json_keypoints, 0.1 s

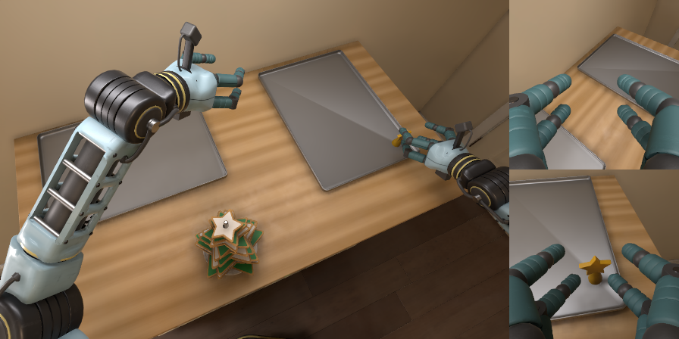R 738 -236 84, 83 30 -47, 34 -94 0, 56, tips 19 -36 131, 19 35 131, -19 23 132, -19 -23 131. L 680 233 283, 79 -36 -50, -42 -91 0, 44, tips 19 30 131, 19 -30 131, -19 -34 131, -19 34 131. Base. Camera 302 151 668, 45 1 -89, 9 -100 4
{"right": {"points": [638.7, -272.9, 140.5, 725.1, -200.9, 84.1, 751.2, -271.9, 84.2], "thumb": [18.6, -36.5, 131.0], "index": [18.6, 35.4, 131.4], "middle": [-18.6, 23.0, 131.6], "ring": [-18.6, -22.9, 131.3]}, "left": {"points": [585.6, 276.3, 343.0, 666.3, 203.3, 283.0, 693.4, 261.7, 283.1], "thumb": [18.6, 30.4, 131.1], "index": [18.6, -30.3, 131.0], "middle": [-18.6, -34.0, 131.4], "ring": [-18.6, 34.1, 131.0]}, "base": [0.0, 0.0, 0.000]}

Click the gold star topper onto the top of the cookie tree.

{"right": {"points": [651.1, -269.0, 111.6, 737.5, -196.8, 55.2, 763.7, -268.2, 55.3], "thumb": [18.6, -36.7, 131.0], "index": [18.6, 35.8, 131.5], "middle": [-18.6, 22.6, 131.5], "ring": [-18.6, -22.6, 131.3]}, "left": {"points": [586.1, 276.3, 342.8, 666.7, 203.2, 282.8, 693.9, 261.8, 282.8], "thumb": [18.6, 29.9, 131.1], "index": [18.6, -30.5, 131.0], "middle": [-18.6, -34.4, 130.6], "ring": [-18.6, 35.1, 131.7]}}
